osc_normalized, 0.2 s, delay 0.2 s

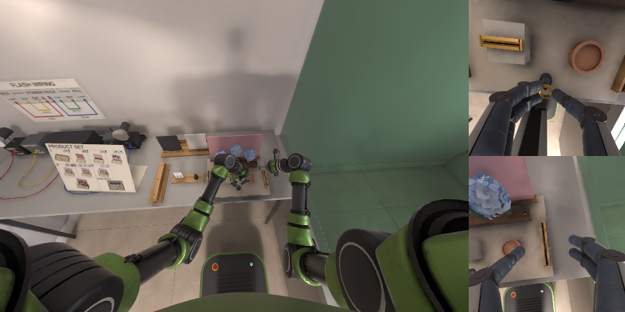R 555 -230 944, 47 -5 -88, -3 -100 4, 68, tips 0 -43 145, 12 42 146, -12 42 147. L 510 -58 871, 0 0 -100, 2 -100 0, 13, tips 0 16 145, 12 -15 146, -12 -14 147. Base. Camera 108 -6 1669, 60 -4 -80, -6 -100 0

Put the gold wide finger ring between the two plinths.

[0.000, 0.000, 0.000, 0.000, 0.000, 0.000, -0.09, 0.000, 0.000, 0.000, 0.000, 0.000, 0.000, 0.000, 0.000, 0.000, 0.001, -0.004, -0.030, 0.000, 0.000, 0.000, 1.00, 0.000, 0.000, 0.000, 0.000, 0.000, 0.000, 0.000, 0.000, 0.000, 0.000, 0.000, 0.000]
